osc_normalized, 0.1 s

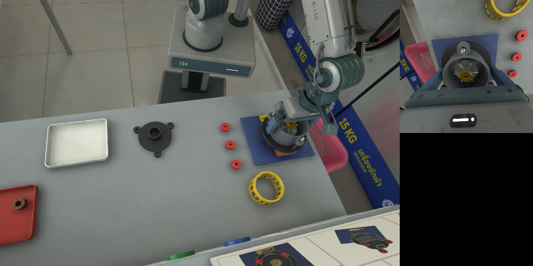R 501 261 909, 0 1 -100, 27 -96 -1, 110. Camera 844 -38 1463, -46 7 -88, -6 99 11

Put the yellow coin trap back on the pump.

[0.001, 0.000, 0.040, 0.000, 0.000, 0.000, -0.99]
